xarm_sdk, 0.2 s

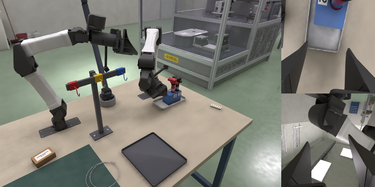R 193 72 1208, 31 92 -24, -92 23 -31, 75. L 216 247 953, 2 36 -93, 100 0 2, 75. Camera 920 -380 1493, -71 49 -51, 57 82 -1
right.set_servo_cartesian([193.4, 72.1, 1208.4, -127.0, 66.9, -53.2])
right.set_gripper_position(850)
left.set_servo_cartesian([216.1, 246.6, 953.3, 178.9, -21.3, 90.4])
left.set_gripper_position(848)

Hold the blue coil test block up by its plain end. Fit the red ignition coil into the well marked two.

finish()
